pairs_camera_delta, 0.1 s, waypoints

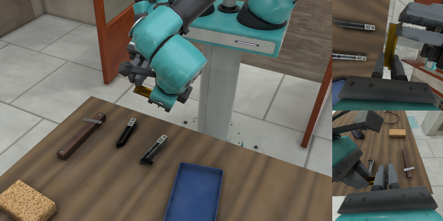R -71 -80 849, -41 85 -33, -91 -35 22, 9. L -6 -32 848, -17 29 94, 42 -84 34, 19. Camera 625, 0 -77 -63

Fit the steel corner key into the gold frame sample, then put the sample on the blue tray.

R: position x=+6 y=+2 z=-2 rotation rx=+0.2 ry=+0.3 rz=+0.0 grip=-9 | L: position x=+1 y=+0 z=-1 rotation rx=-0.2 ry=-0.1 rz=+0.7 grip=-19
